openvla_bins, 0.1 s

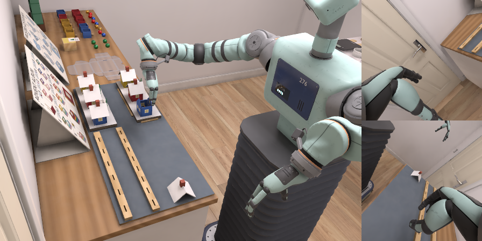R -107 -78 1220, -9 80 60, 18 60 -78, 15, tips 13 20 104, 12 59 106, 5 37 62. L 194 186 717, -8 79 60, 91 -20 37, 81, tips 13 10 103, 18 -89 104, 3 -90 105. Base. Camera 849, 8 -79 -60

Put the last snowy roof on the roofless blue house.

135 140 114 128 129 129 50 128 128 128 128 128 128 128 128 128 128 128 128 128 128 128 255 128 128 128 128 128 128 128 128 128 128 128 128
